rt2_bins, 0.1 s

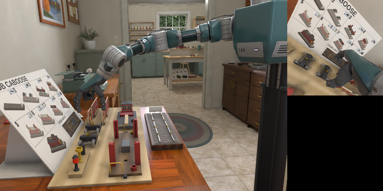R 726 -139 116, 0 0 -100, 97 -23 0, 80, tips 15 -1 124, 24 94 126, 6 95 125, -10 40 66, -21 39 60. Base. Camera 764 716 358, -28 -93 -23, -96 29 -3

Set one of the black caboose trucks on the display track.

0 128 128 121 128 128 128 62 128 122 127 128 132 128 128 130 128 128 128 128 128 128 128 128 128 128
